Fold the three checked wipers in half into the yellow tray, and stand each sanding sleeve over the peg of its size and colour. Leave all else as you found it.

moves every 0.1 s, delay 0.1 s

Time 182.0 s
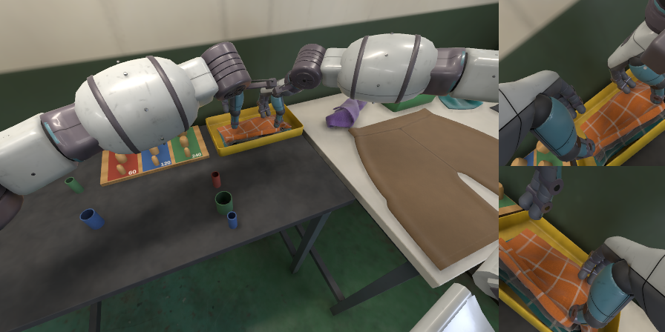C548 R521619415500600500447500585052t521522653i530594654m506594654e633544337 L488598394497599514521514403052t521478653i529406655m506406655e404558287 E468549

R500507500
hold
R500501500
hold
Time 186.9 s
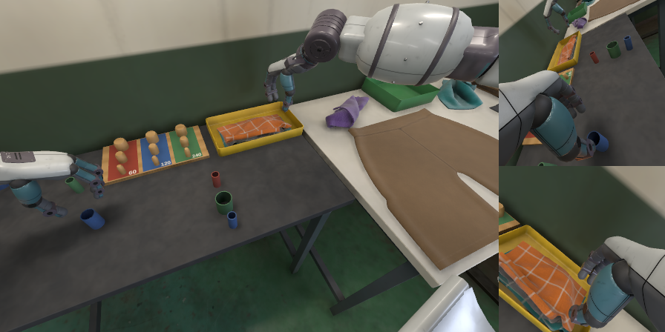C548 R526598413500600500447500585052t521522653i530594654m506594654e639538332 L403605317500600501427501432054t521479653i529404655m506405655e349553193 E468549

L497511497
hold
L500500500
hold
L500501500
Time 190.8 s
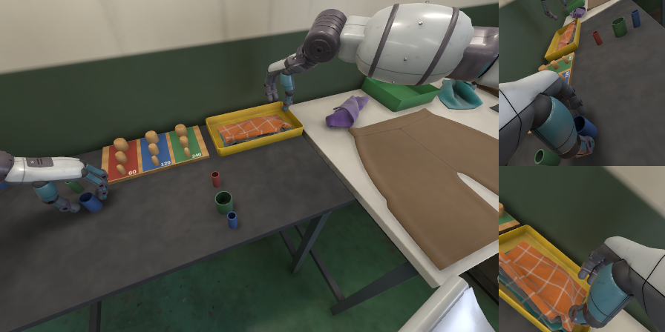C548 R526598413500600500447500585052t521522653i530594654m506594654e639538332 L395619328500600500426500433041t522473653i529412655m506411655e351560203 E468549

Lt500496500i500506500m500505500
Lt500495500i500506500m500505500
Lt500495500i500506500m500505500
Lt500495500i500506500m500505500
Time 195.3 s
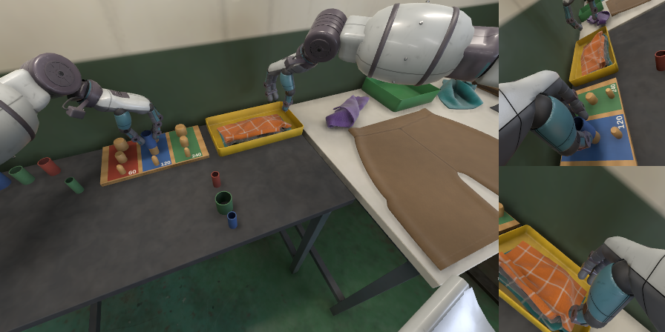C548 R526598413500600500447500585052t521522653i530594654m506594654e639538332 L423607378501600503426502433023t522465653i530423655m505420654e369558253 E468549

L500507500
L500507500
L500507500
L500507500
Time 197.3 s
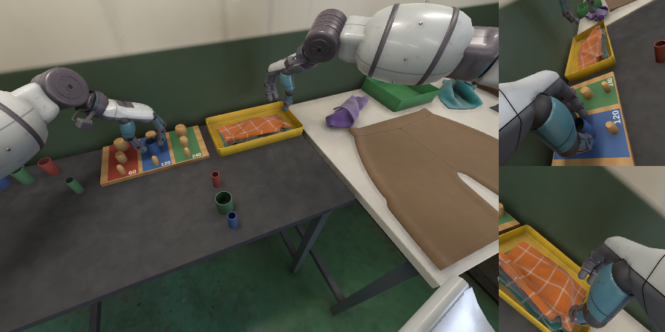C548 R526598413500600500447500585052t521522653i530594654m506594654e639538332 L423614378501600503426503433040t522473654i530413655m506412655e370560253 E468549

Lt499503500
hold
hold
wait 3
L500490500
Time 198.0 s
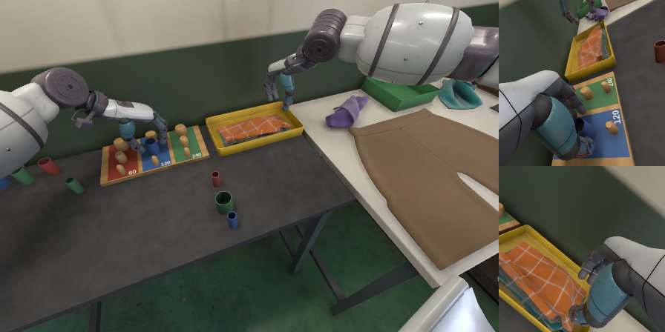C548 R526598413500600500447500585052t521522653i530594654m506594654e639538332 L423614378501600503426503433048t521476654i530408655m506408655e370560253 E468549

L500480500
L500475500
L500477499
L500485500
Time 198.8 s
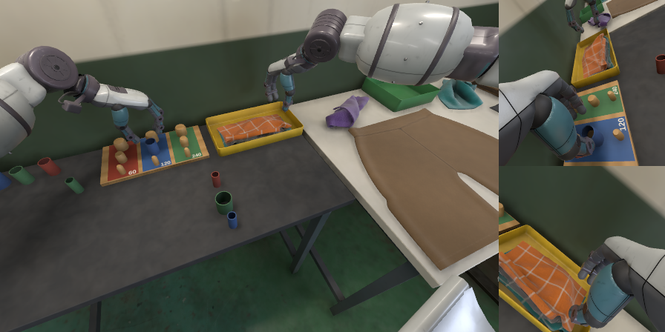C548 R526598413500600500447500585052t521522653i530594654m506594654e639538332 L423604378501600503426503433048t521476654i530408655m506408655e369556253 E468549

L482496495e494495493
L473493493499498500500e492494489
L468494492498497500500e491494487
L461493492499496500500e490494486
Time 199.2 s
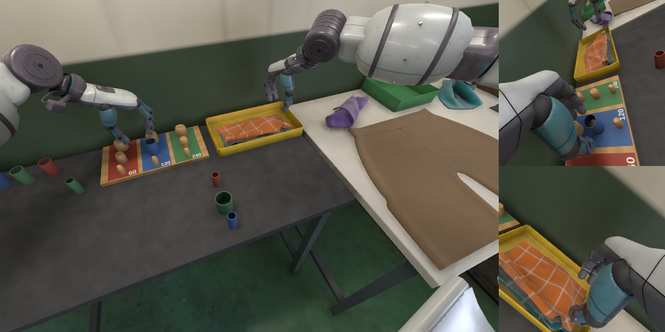C548 R526599413500600500447500585052t521522653i530594654m506594654e639538332 L413601375501600501428502431048t521476654i530408655m506408655e366554249 E468549

L459496491499496501500e490496485
L458497490499497501500e491497485
L458500489499497500500e491498484
L457500490499497500500
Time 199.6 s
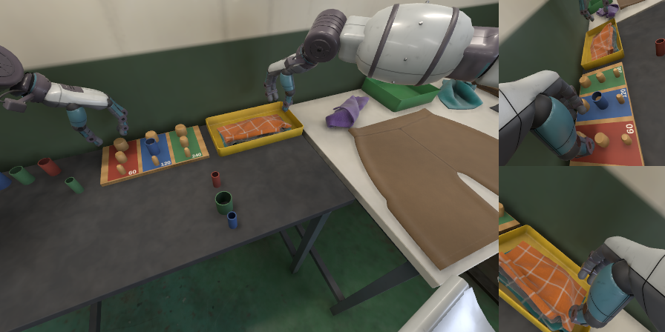C548 R526598413500600500447500585052t521522653i530594654m506594654e639538332 L395600370500600501431501427048t521476654i530408655m506408655e362552242 E468549

L458501490499497500500
L458501491500497501500
L458502491500497501500
L457503491500496500500e495497490
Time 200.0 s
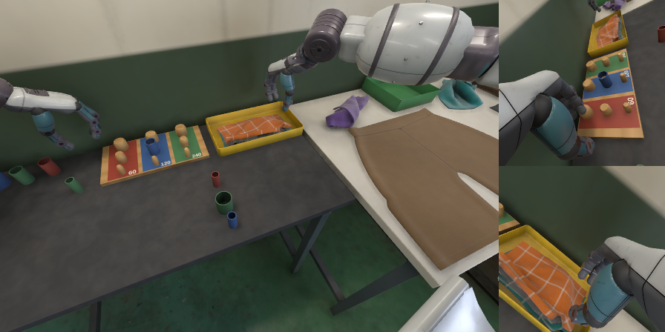C548 R526598413500600500447500585052t521522653i530594654m506594654e639538332 L377600366500600500434500424048t521476654i530408655m506408655e359553236 E468549

L457503491500496500500
L458503491500497501500
L459505490499497501500
L463507491500497500500
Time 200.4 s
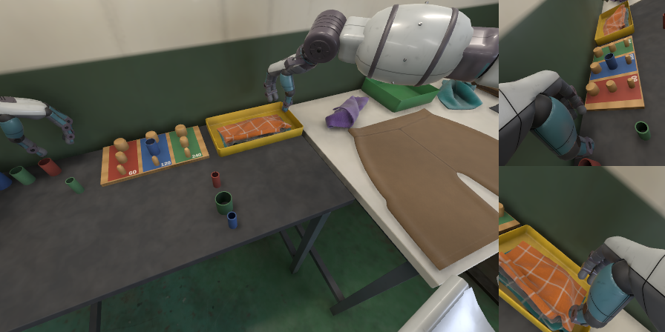C548 R526599413500600500447500585052t521522653i530594654m506594654e639539332 L359602362500600500438500421048t521476654i530408655m506408655e358553233 E468549

L470510492500497500500e498501495
L479512494
L486510496500499501500
L494508498
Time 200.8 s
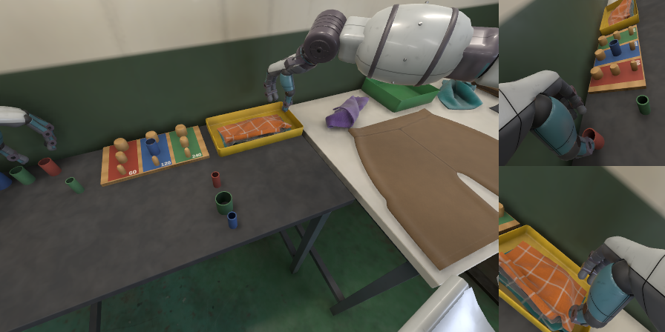C548 R526599413500600500447500585052t521522653i530594654m506594654e639539332 L349607359501600500441500420048t521476654i530408655m506408655e358555231 E468549

hold
L500500500
hold
hold
L501504501
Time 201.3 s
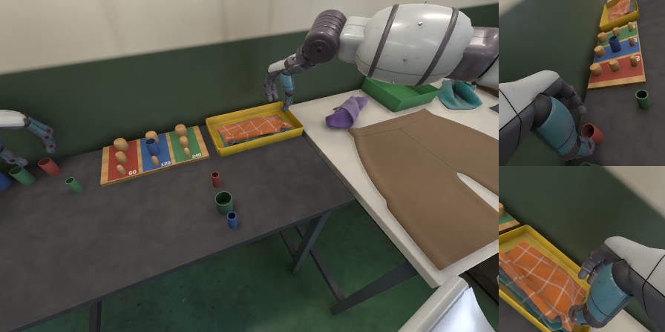C548 R526599413500600500447500585052t521522653i530594654m506594654e639539332 L348607359500600500441500419048t521476654i530408655m506408655e358555231 E468549

L501508501
L501513501
L500516500
L501518500
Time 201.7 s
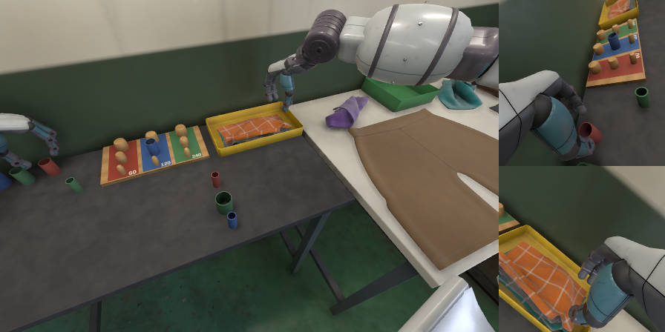C548 R526599413500600500447500585052t521522653i530594654m506594654e639538332 L349612359500600500441500419048t521476654i530408655m506408655e358557232 E468549

L500518500
L500513500
L500509500
hold
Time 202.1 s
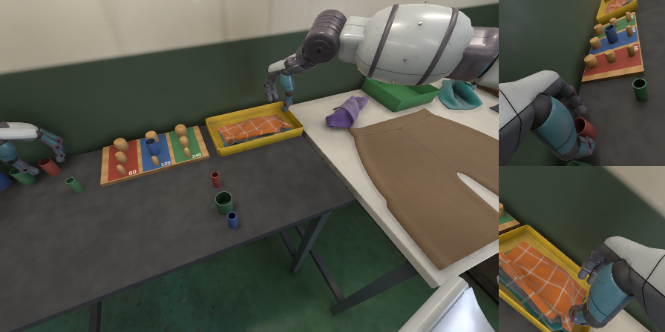C548 R526599413500600500447500585052t521522653i530594654m506594654e639538332 L349618359500600500441500419048t521476654i530408655m506408655e359560232 E468549

hold
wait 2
Lt500496500i500503500m500503500
Lt500493500i500506500m500506500
Lt500493500i500506500
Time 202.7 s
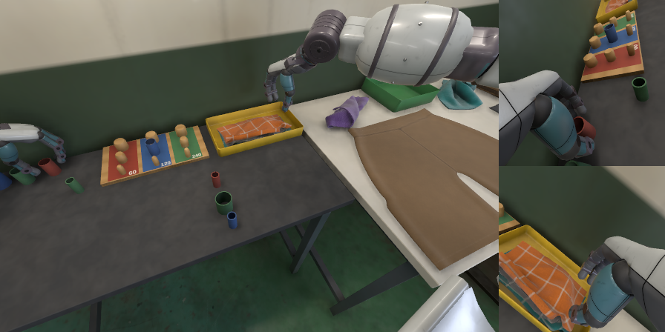C548 R526599413500600500447500585052t521522653i530594654m506594654e639538332 L349619359500600500441500419042t521473654i530411655m506410655e359560232 E468549

Lt500494500i500506500m500506500
Lt500495500i500506500m500506500
Lt500495500i500506500m500506500
Lt500495500i500507500m500506500
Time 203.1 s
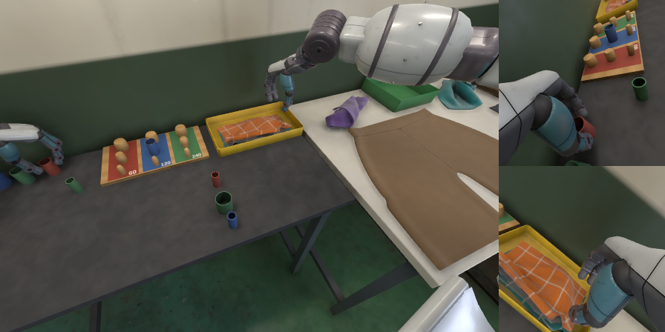C548 R526599413500600500447500585052t521522653i530594654m506594654e639538332 L349619359500600500441500419028t521466654i530419655m506418655e359560232 E468549

Lt500500499i500507500m500501500
Lt500498499i500502499m500502499
Lt500493499i500502499m500502499
Lt501489498i500503498m500503499
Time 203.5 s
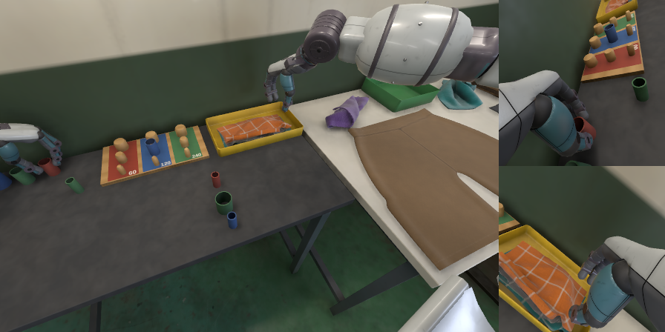C548 R526599413500600500447500585052t521522653i530594654m506594654e639538332 L349619359500600500441500419026t521466653i530422655m506419655e359560232 E468549

Lt501491498
Li499505499
hold
Lm500504499
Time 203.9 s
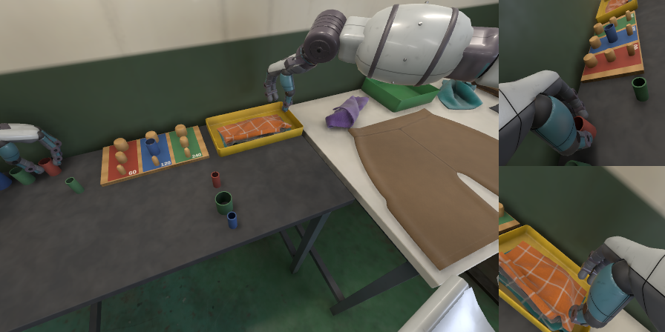C548 R526599413500600500447500585052t521522653i530594654m506594654e639538332 L349619359500600500441500419024t522465653i530421655m505419655e359560232 E468549

Lt500492498
hold
L500499500
L500492500t500491498i500506498e498493498
L500483500501500499500e497491497
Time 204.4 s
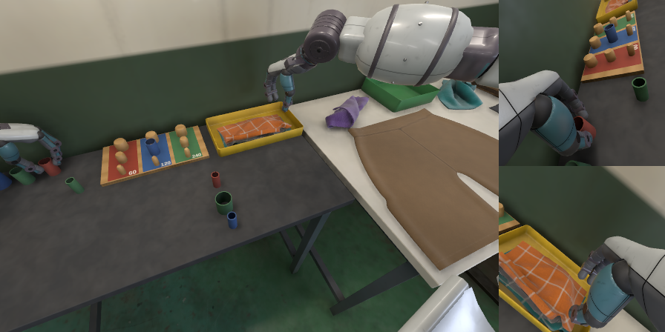C548 R526599413500600500447500585052t521522653i530594654m506594654e639538332 L349617359500600500441500419024t522465653i530421655m505420655e359559232 E468549

L504475500502501499500m501504498e496490496
L511472500502503499500t501490498e496489497
L521473502501504499500
L529478503501505499500
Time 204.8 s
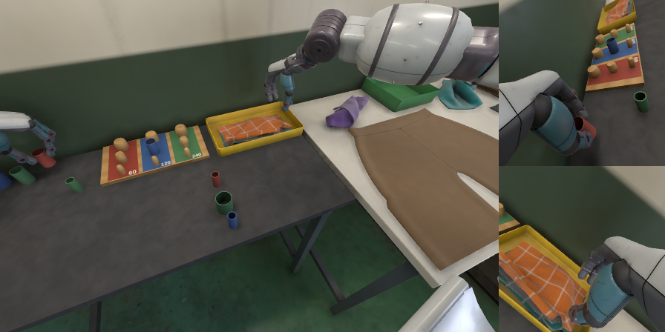C548 R526598413500600500447500585052t521522653i530594654m506594654e639538332 L353606359501600502438503421024t521465653i530422655m506420655e357555230 E468549

L535484505501505499500
L537491506501504499500
L539495506500503499500
L539496506500502499500e502499505
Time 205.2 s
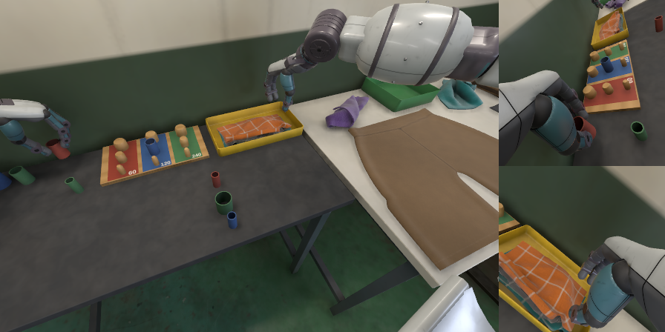C548 R526598413500600500447500585052t521522653i530594654m506594654e639538332 L369601362502600503433504425024t521465653i530422655m506420655e358555231 E468549

L539496507500503499500e503498507
L539497508e503497508
L540500508500503500500
L538500507500503500500
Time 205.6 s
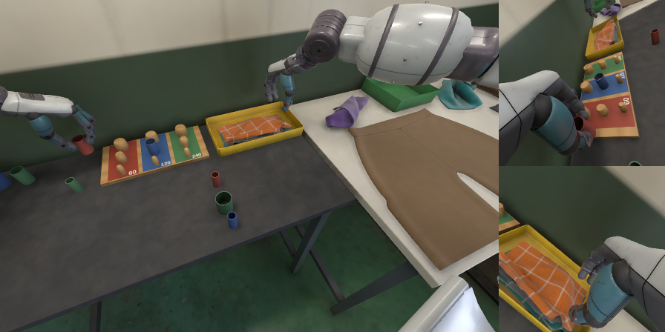C548 R526598413500600500447500585052t521522653i530594654m506594654e639538332 L386600365502600503431504428024t521465653i530422655m506420655e359554235 E468549

L534504506500502499500
L528508505500502499500
L520511504
L514510503501502499500
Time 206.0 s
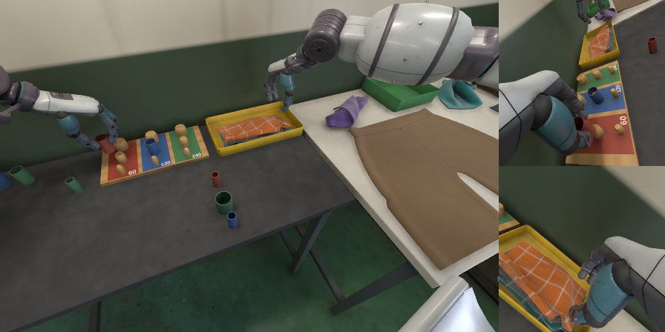C548 R526598413500600500447500585052t521522653i530594654m506594654e639538332 L398603368503600503429504430024t521465653i530422655m506420655e361556239 E468549

L507506502
hold
hold
hold
L500502499499500502500
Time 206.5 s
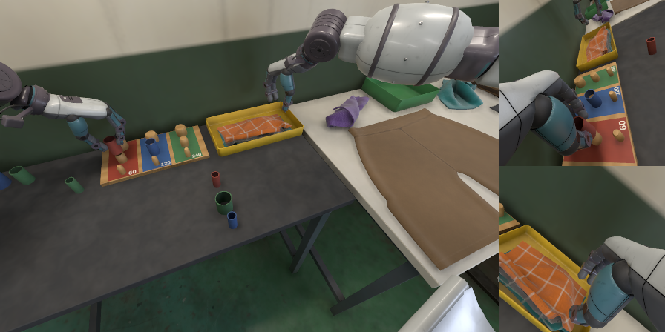C548 R526598413500600500447500585052t521522653i530594654m506594654e639538332 L400604368504600504428505431024t521465653i530422655m506420655e362558239 E468549

L500503499499500503500
L501503499499500502500e499494500
L500503499e499496500
L499503500
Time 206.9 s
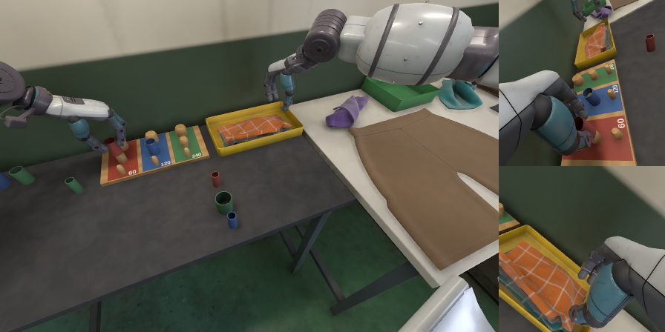C548 R526598413500600500447500585052t521522653i530594654m506594654e639538332 L400606368501600502428502431024t521465653i530422655m506420655e361556239 E468549

L500505500
L500506500
L500507500
L500507500
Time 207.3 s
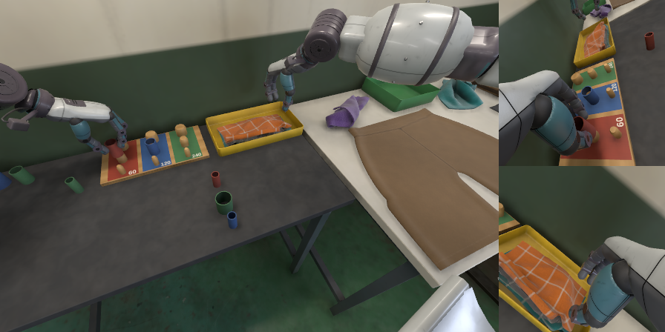C548 R526598413500600500447500585052t521522653i530594654m506594654e639538332 L400608368501600502428502431024t521465653i530422655m506420654e362557239 E468549

L500508500
L499509500
L499509500
L500509499
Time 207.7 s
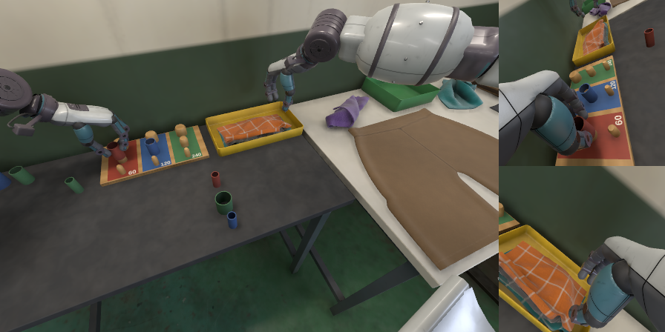C548 R526598413500600500447500585052t521522653i530594654m506594654e639538332 L400611368501600503428502431024t521465653i530422655m506420654e362559239 E468549

L500508499
L500505499
hold
hold
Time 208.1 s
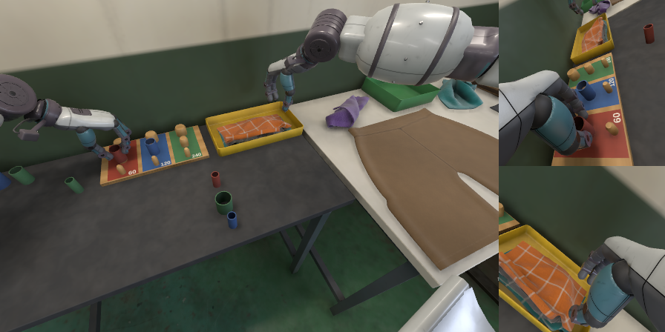C548 R526598413500600500447500585052t521522653i530594654m506594654e639538332 L400614368501600503428502431024t521465653i530422655m506419654e362560239 E468549

hold
Lt500495499i500503499m500502500
Lt500501500i500501500m500501500
Li500499500m500499500
Lt500501500
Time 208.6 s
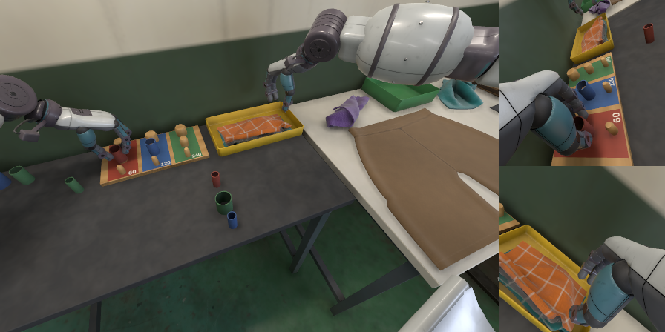C548 R526598413500600500447500585052t521522653i530594654m506594654e639538332 L400614368501600503428502431026t521466653i530421655m506419655e362560239 E468549

Li500499500m500499500
Lt500501500i500499500m500499500
Lt500505500i500494500m500495500
Lt500509500i500489500m500490500
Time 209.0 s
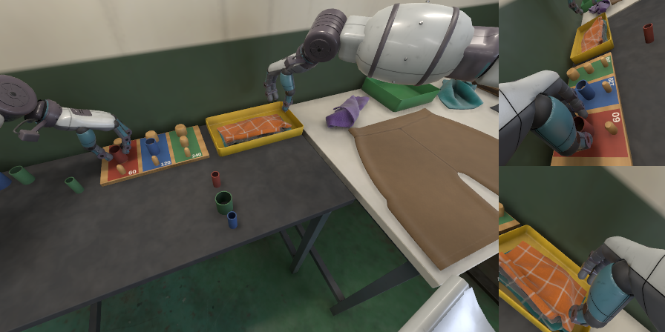C548 R526598413500600500447500585052t521522653i530594654m506594654e639538332 L400614368501600502428502431030t521468653i530418655m506416655e362560239 E468549

Lt500509500i500489500m500489500
Li500494500m500495500
Lt500502500
hold
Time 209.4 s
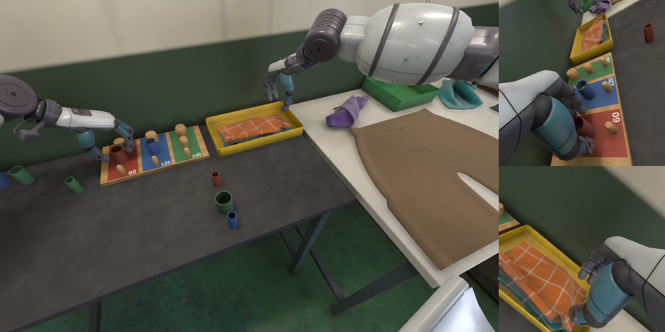C548 R526598413500600500447500585052t521522653i530594654m506594654e639538332 L400614368501600502428502431048t521476653i530408655m506408655e362560239 E468549

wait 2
L500490500
L500480500
L499474500e498487502
L500477500e498486501
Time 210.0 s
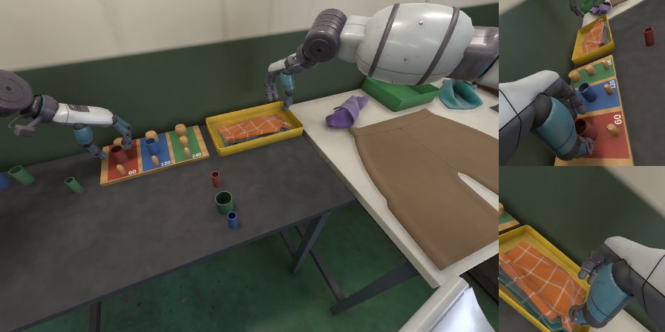C548 R526598413500600500447500585052t521522653i530594654m506594654e639538332 L400608368501600502428502431048t521476653i530408655m506408655e362557239 E468549

L500486501
L500496500
hold
hold
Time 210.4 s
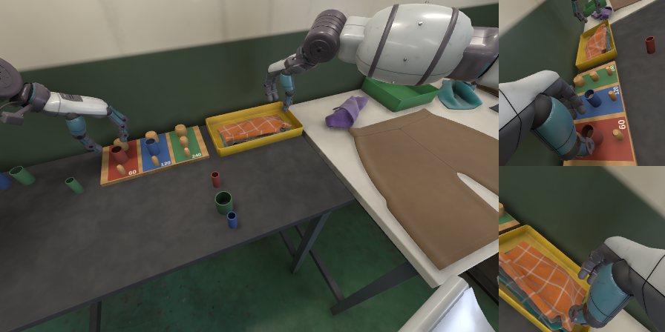C548 R526599413500600500447500585052t521522653i530594654m506594654e639539332 L400603368501600502428502431048t521476653i530408655m506408655e361555239 E468549

L491498498500499500500
L482497496
L473496493499498500500
L467496492498498500500
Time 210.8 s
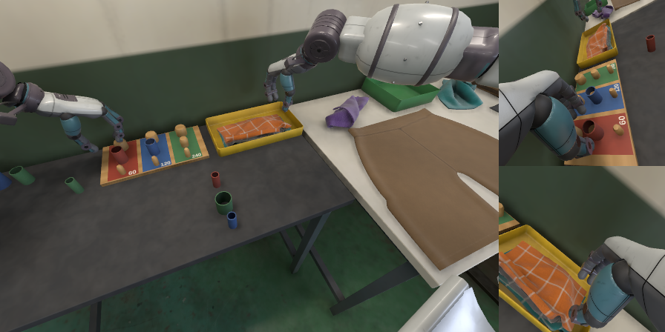C548 R526599413500600500447500585052t521522653i530594654m506594654e639538332 L395603366501600502429502430048t521476653i530408655m506408655e360555237 E468549

L462495491499497501500e494495490
L459497490499497501500e493492488
L458498489499497500500
L457499489499497500500
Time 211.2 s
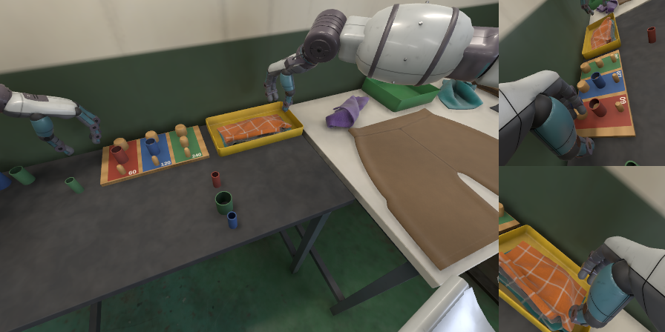C548 R526598413500600500447500585052t521522653i530594654m506594654e639538332 L378601362500600500432500427048t521476653i530408655m506408655e358553232 E468549

L458501490500497500500
L458502491500497501500
L458502491499496501500e497495494
L458502490499496500500e498496494
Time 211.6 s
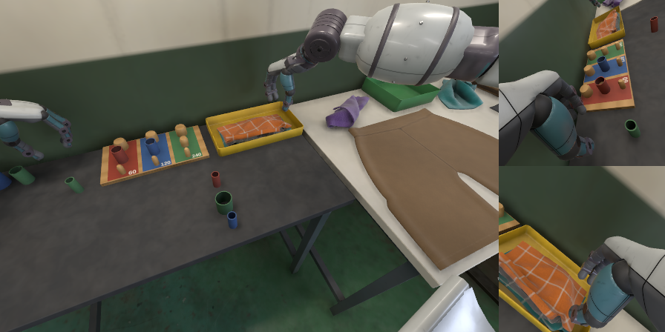C548 R526598413500600500447500585052t521522653i530594654m506594654e639538332 L360601357500600500435500424048t521476653i530408655m506408655e356552229 E468549

L458503490500497500500e499499495
L459505490500497501500e499499497
L464508491500497501500e499500498
L469509492500497501500
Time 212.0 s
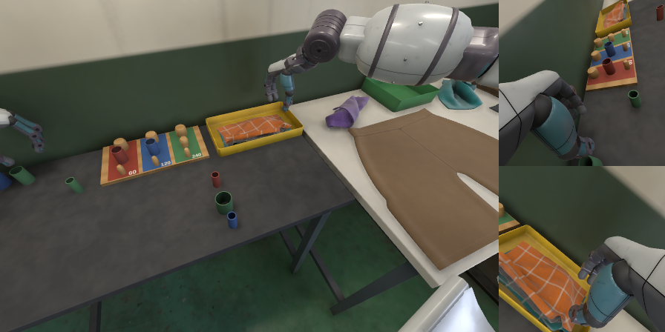C548 R526599413500600500447500585052t521522653i530594654m506594654e639539332 L343603353501600500439500421048t521476653i530408655m506408655e356552228 E468549

L477510493
L485510495500499501500
L493507498
hold
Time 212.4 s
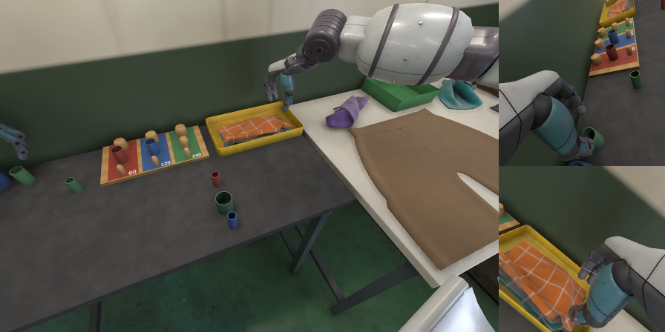C548 R526598413500600500447500585052t521522653i530594654m506594654e639538332 L334607350500600500441500419048t521476653i530408655m506408655e356554227 E468549

hold
hold
L500504499
L500508499
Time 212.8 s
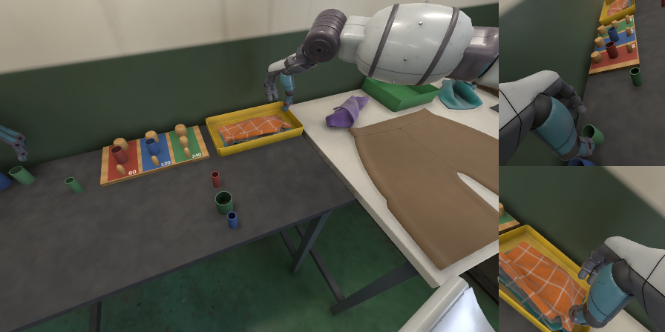C548 R526598413500600500447500585052t521522653i530594654m506594654e639538332 L334607350500600500441500419048t521476653i530408655m506408655e356554227 E468549

L500513500
L500516500
L500518500
L500518500
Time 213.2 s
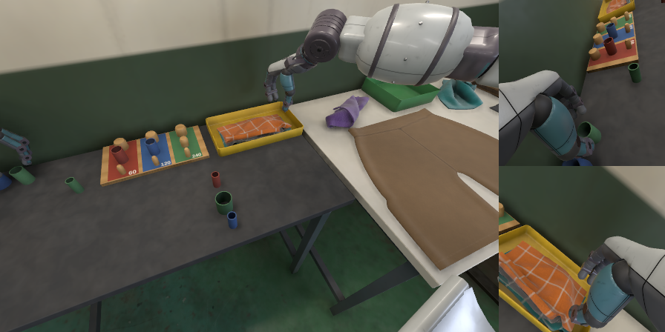C548 R526598413500600500447500585052t521522653i530594654m506594654e639538332 L334613350500600500441500419048t521476653i530408655m506408655e357557227 E468549

L500513500
L501509500
hold
L500502500
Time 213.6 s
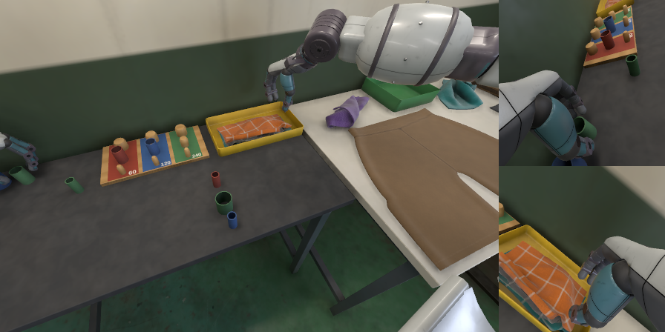C548 R526598413500600500447500585052t521522653i530594654m506594654e639538332 L334618350500600500441500419048t521476653i530408655m506408655e357559228 E468549

Le499496500
hold
hold
Lt501497500i500503500m500502500
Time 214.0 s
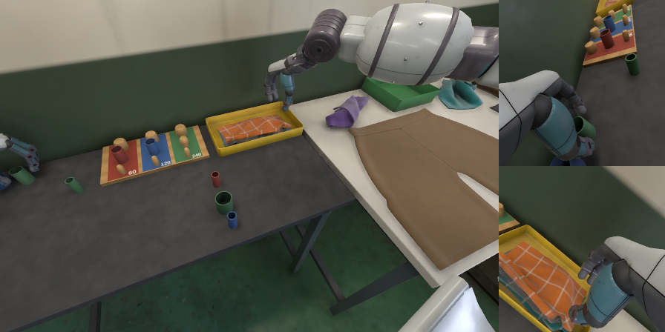C548 R526598413500600500447500585052t521522653i530594654m506594654e639538332 L334618350500600500441500419048t521476653i530408655m506408655e357558228 E468549

Lt501494500i500506500m500505500
Lm500505500
Lt500495500i500506500m500505500
Lt500495500i500506500m500505500
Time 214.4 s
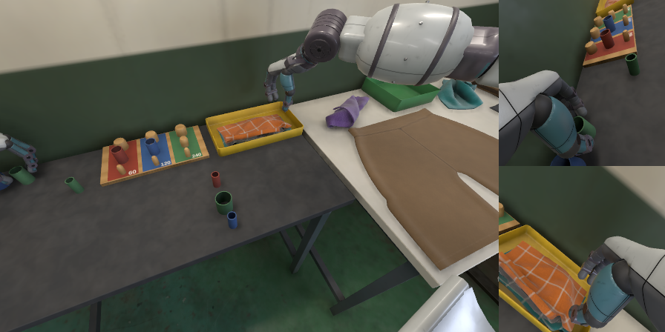C548 R526598413500600500447500585052t521522653i530594654m506594654e639538332 L334618350500600500441500419036t522470653i530414655m506413655e357558228 E468549

Li500506500m500505500
Lt500495500i500506500m500505500
Lt500495500i500506500m500505500
Lt499500500i500503500m500506500
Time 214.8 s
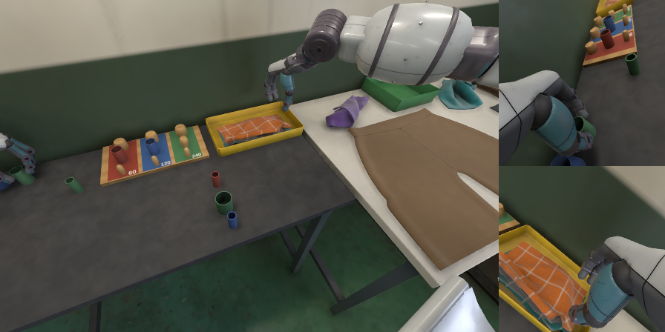C548 R526598413500600500447500585052t521522653i530594654m506594654e639538332 L334618350500600500441500419026t522466654i530421655m506418655e357558228 E468549

Lt500498499i500503499m500501499
Lt500493498i500504498m500501499
Lt501489497i500505498
Lm500502499
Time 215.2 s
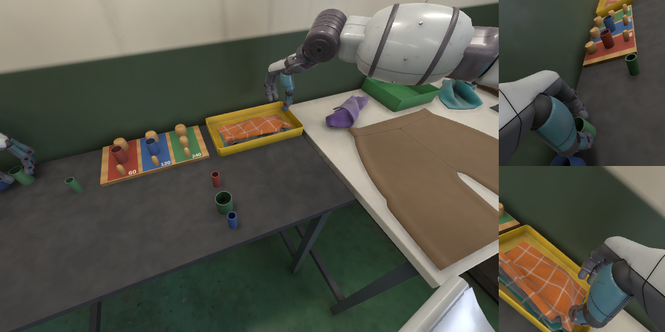C548 R526598413500600500447500585052t521522653i530594654m506594654e639538332 L334618350500600500441500419025t522466653i530422654m505419655e357558228 E468549

hold
Li499506499
Lm501503499
hold
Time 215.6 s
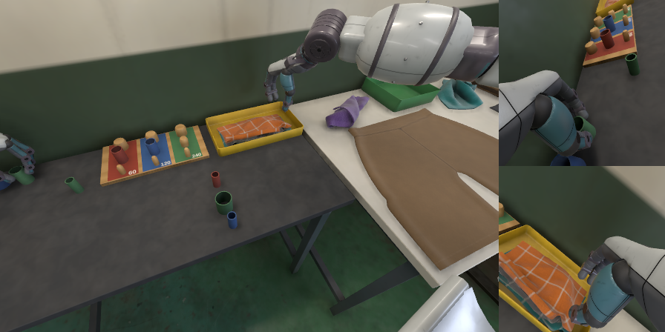C548 R526598413500600500447500585052t521522653i530594654m506594654e639538332 L334618350500600500441500419024t522465653i530422655m505419654e357558228 E468549

L500498500i500507498
L500491500t501491498
L501482500500500499500
L506475502501501499500
